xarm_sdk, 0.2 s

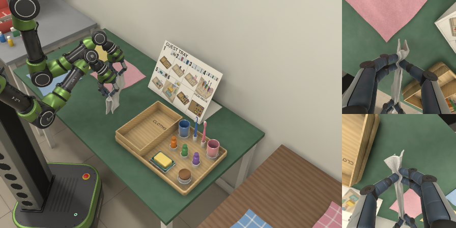R 389 187 174, -1 0 -100, -100 10 1, 1, tips 0 -8 143, 12 9 145, -12 10 146. L 405 355 174, 0 0 -100, 100 -9 0, 1, tips 0 8 143, 12 -10 145, -12 -9 145. Base. Camera 764 -1028 1312, -3 69 -72, 100 5 0
right.set_servo_cartesian([389.0, 187.5, 173.9, 179.7, -0.1, -95.5])
right.set_gripper_position(5)
right.move_thumb(0.0, -8.4, 142.8)
right.move_index(11.5, 8.8, 145.3)
right.move_middle(-11.5, 10.0, 145.6)
left.set_servo_cartesian([405.3, 355.5, 174.3, 179.9, 0.1, 84.7])
left.set_gripper_position(7)
left.move_thumb(0.0, 8.2, 143.1)
left.move_index(11.5, -10.5, 145.0)
left.move_middle(-11.5, -9.2, 145.1)
base.move(0.0, 0.0, 0.0)

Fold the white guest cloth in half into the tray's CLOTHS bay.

right.set_servo_cartesian([397.8, 167.7, 166.6, 179.6, -0.2, -104.1])
right.set_gripper_position(0)
right.move_thumb(0.0, 1.0, 138.7)
right.move_index(11.5, 1.6, 141.4)
right.move_middle(-11.5, 0.2, 141.6)
left.set_servo_cartesian([438.4, 331.9, 167.3, 179.7, 0.1, 76.4])
left.set_gripper_position(0)
left.move_thumb(0.0, -2.4, 138.9)
left.move_index(11.5, -1.5, 141.4)
left.move_middle(-11.5, -1.5, 141.3)
base.move(0.1, -0.1, 0.0)
